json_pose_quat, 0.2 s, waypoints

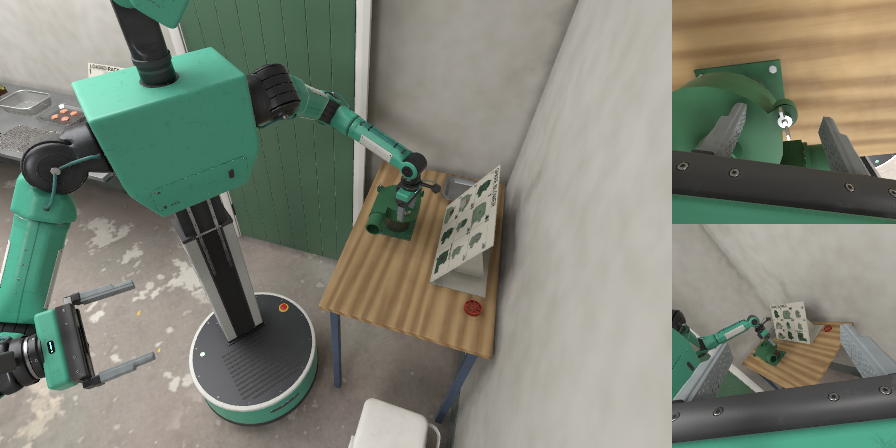R 479 -225 615, 9 99 -11, 91 -13 -40, 110. L 212 647 157, 0 -1 -100, 33 -95 1, 75. Base. Camera 922 -133 1151, -58 38 -72, 57 82 -2
{"right": {"position": [0.479, -0.225, 0.615], "rotation": [0.540, -0.643, -0.379, -0.389], "gripper": 0.110}, "left": {"position": [0.212, 0.647, 0.157], "rotation": [0.005, 0.986, 0.165, -0.001], "gripper": 0.075}, "base": [0.000, 0.000, 0.000]}

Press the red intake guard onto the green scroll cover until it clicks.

{"right": {"position": [0.480, -0.225, 0.615]}, "left": {"position": [0.212, 0.647, 0.160]}}
